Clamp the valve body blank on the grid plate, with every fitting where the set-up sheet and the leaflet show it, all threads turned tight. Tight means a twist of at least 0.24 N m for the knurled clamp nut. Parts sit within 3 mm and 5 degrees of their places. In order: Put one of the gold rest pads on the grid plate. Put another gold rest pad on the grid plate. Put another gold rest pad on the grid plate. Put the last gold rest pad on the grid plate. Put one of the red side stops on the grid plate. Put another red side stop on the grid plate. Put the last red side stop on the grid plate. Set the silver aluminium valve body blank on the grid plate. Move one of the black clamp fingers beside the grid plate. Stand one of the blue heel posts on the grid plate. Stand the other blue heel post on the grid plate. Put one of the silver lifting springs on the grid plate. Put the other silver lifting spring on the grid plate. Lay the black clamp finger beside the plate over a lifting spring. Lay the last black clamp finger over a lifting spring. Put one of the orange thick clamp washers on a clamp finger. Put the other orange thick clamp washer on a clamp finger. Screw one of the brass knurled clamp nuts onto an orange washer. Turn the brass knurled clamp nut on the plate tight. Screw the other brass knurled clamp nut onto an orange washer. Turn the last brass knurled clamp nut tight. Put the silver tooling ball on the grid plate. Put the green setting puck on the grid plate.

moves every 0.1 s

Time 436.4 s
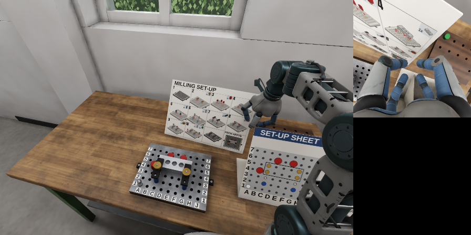C543 R584626375501598521578512439038t500472658i528500657m500529657r472500658e578556289 E514543

R544503502501519503500
R543507507501518502500
R541512512500518502500
R538517520500517501500
R534522527499516501500
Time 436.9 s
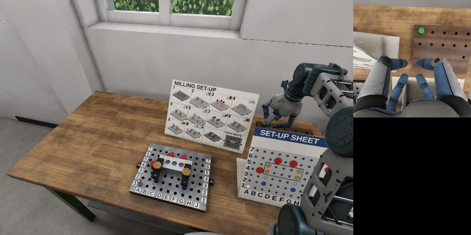C543 R607631380503598520553515416038t500472658i528500657m500529657r472500658e585560298 E514543

R528527534498514501500
R523530539498512500500
R517530540498510500500
R513529539498508499500
R509527535499506499500
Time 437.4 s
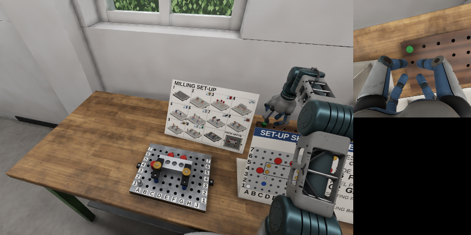C543 R619646399506599514533512406038t500472658i528500657m500529657r472500658e590576322 E514543

R506524529499504499500
R504520522499503499500
R502517516
R500514509
R500510503
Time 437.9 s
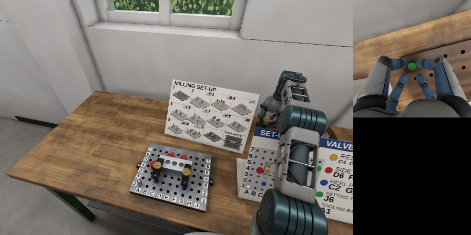C543 R621657409507599512528510405038t500472658i528500657m500529657r472500658e589590334 E514543

R500505500
hold
hold
hold
R500506500
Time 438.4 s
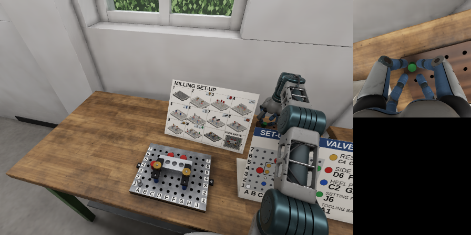C543 R621658409507599512529510405038t500472658i528500657m500529657r472500658e589590334 E514543

R499512500e504505499
R499514500e504506499
R500512500t500505500i496500500m500496500r505500500e502503500
R499510500
R499506500t500505500i496500500m500496500r505500500
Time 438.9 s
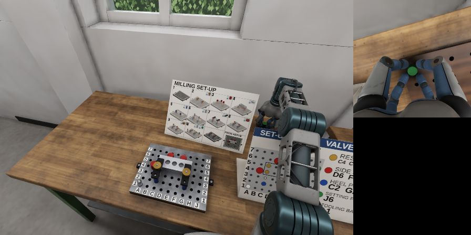C543 R621665409507599512529510405032t500475658i526500657m500526657r475500658e591592334 E514543

Rt500505500i496500500m500496500r505500500
R500500500t500505500i496500500m500496500r505500500
Rt500505500i496500500m500496500r505500500
Rt500501500i495500500m500495500r505500500
Rt500503498i496500498m500496498r505500498
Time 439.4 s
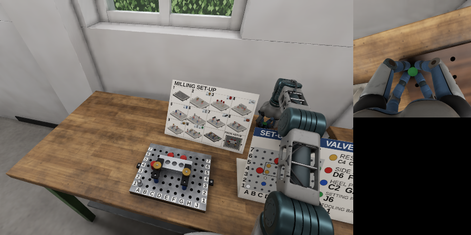C543 R621665409507599512529510405023t500480658i522500658m500522658r480500659e591592334 E514543

Rt500508496i489500495m500489495r512500494
R500501500t500512494i483500491m500483491r518500490
Rt500512494i482500491m500483491r518500490
Rm500483491
Ri483500491
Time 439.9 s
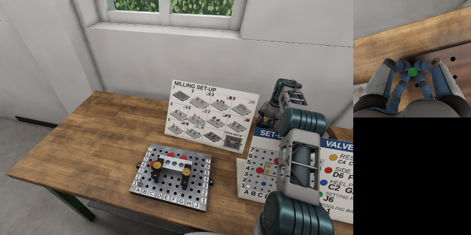C543 R621665409507599512529510405020t500482657i521500657m500521657r482500657e591592334 E514543

R500499500
R500492500
R500484499
R499480496
R498480491501499500500
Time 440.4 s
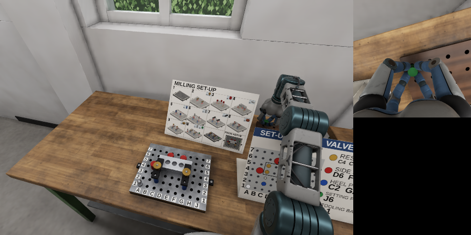C543 R620659408507599513529510405020t500482657i521500657m500521657r481500657e590589333 E514543

R495479481501497500500
R493477471502495499500
R488474463503492499500
R484472457503491499500
R481472455502490499500
